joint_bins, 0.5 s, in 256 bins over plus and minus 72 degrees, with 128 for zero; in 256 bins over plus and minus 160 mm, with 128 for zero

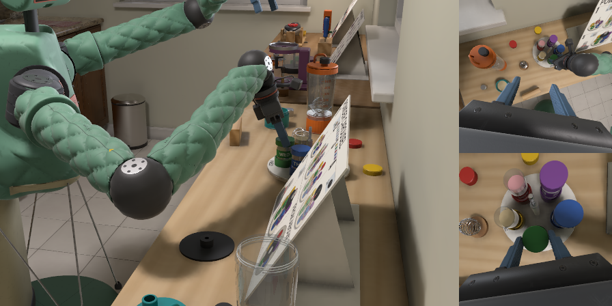R joints 76 66 -62 121 -108 95 62, 716 -371 88, 39 -6 -92, -19 -98 -1, 51. L joints 105 12 -62 90 -87 99 29, 711 -170 405, 25 -33 -91, -80 -61 0, 61. Torso joints 497. Camera 306 -1674 575, 18 91 -36, 98 -20 0

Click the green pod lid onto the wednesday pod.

129 128 129 128 129 129 128 93 128 128 128 128 128 128 128 141 128
